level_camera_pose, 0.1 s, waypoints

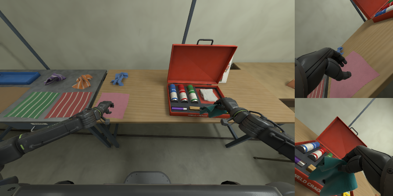R 389 444 333, 1 86 50, 4 -50 86, 0, tips 13 31 106, 19 45 106, 3 43 108, -10 39 102, -23 40 92. L -237 533 367, 6 94 34, -17 34 -93, 24, tips 13 -21 105, 18 -58 105, 3 -57 105, -10 -58 102, -23 -60 92. Base. Head 0 49. Camera 635, 0 75 66, 100 0 0
R597611333501586550504450586000t500500500i500500500m500500500r500500500l500500500 L441633342506594534483534407024t500500500i500500500m500500500r500500500l500500500 B500500500 E500500

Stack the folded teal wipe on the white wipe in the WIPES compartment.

R616611327502588547505453588000t501518494i499492497m501492496r500500499 L441633342506594533484533407024t500501500i500501501 E501500
